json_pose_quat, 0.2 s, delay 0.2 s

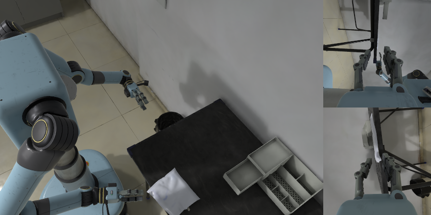R 214 -377 14, 88 -45 -13, -10 10 -99, 30. L 465 21 1, 0 -100 -2, 1 -2 100, 36. Camera 59 -737 1185, 33 48 -81, 84 -54 2
{"right": {"position": [0.214, -0.377, 0.014], "rotation": [0.354, -0.379, 0.650, -0.556], "gripper": 0.030}, "left": {"position": [0.465, 0.021, 0.001], "rotation": [0.701, 0.713, 0.002, -0.004], "gripper": 0.036}}

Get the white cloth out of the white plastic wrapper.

{"right": {"position": [0.214, -0.375, 0.002], "rotation": [0.353, -0.387, 0.631, -0.572]}}
